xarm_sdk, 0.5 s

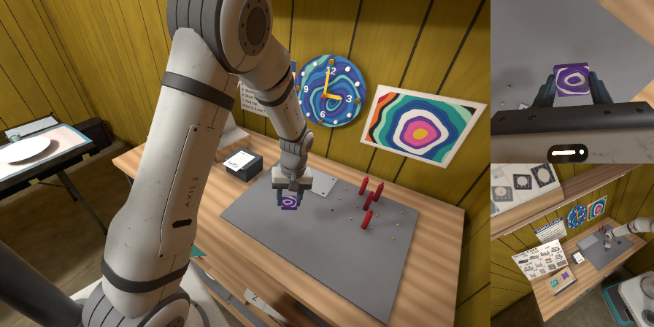R 505 115 108, -2 -1 -100, -76 65 1, 48. Camera 114 -206 660, 46 63 -63, 79 -61 -4
arm.set_servo_cartesian([504.8, 114.6, 108.2, 179.4, -1.1, -130.7])
arm.set_gripper_position(367)

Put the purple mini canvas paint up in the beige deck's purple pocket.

arm.set_servo_cartesian([475.9, 236.4, 125.9, 178.9, -1.1, -117.3])
arm.set_gripper_position(329)
